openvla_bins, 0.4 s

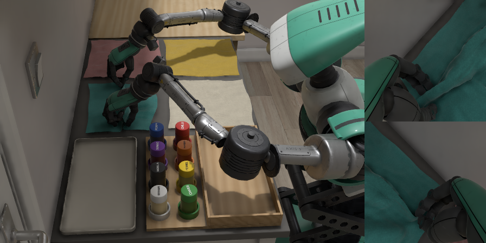R -191 -127 1492, -2 78 63, -97 14 -20, 0, tips 16 47 121, 24 55 124, 5 54 123, -10 43 56, -22 42 51. L -173 1 1349, -5 77 63, 98 16 -11, 21, tips 15 -30 124, 24 -66 125, 6 -66 126, -10 -40 66, -22 -40 59. Base. Camera 863, 1 -78 -63

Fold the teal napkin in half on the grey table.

128 128 128 128 128 128 1 128 128 128 128 128 128 128 128 128 128 128 128 128 128 128 128 128 128 128 128 128 0 130 104 122 126 137 126 128 137 125 128 128 126 129 128 126 128 128 128
